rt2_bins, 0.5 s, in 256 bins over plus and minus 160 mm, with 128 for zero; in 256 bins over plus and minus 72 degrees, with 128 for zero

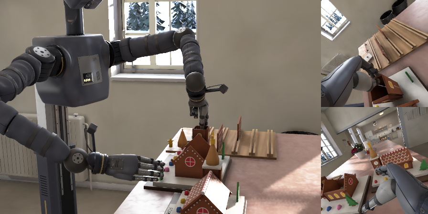R 533 -235 1024, 13 89 -44, 98 -4 20, 96, tips 15 -12 123, 21 106 124, 4 106 125, -13 107 122, -28 104 102. L 530 176 1054, -1 1 -100, 32 -95 -2, 2, tips 15 -38 125, 24 -54 126, 6 -55 125, -10 -42 56, -22 -41 51. Base. Camera 1211 -1239 1480, -51 83 -22, 85 52 -2

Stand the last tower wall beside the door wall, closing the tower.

0 128 128 128 128 128 128 0 128 128 128 128 128 128 128 128 128 128 128 128 128 128 128 128 128 128 128 128 128 219 127 136 129 128 121 129 128 122 129 128 128 130 127 128 129 128 128 128
